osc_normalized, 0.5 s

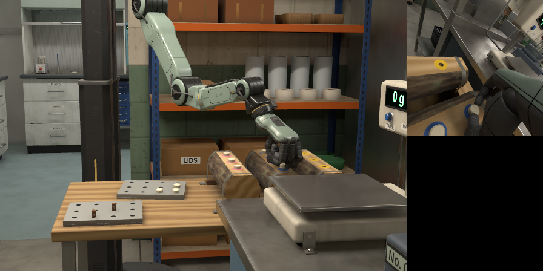R 529 -566 917, 0 0 -100, 68 -74 0, 8, tips 22 36 130, 24 72 131, 8 53 81, -13 50 72. Base. Camera 294 -2102 1302, 0 98 -18, 100 0 1

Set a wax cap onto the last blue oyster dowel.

[0.003, -0.001, -0.029, 0.000, 0.000, 0.000, 0.90, -0.002, -0.012, 0.005, -0.005, 0.012, 0.010, 0.000, 0.000, 0.000, 0.000, 0.000, 0.000, 0.000, 0.000, 0.000]
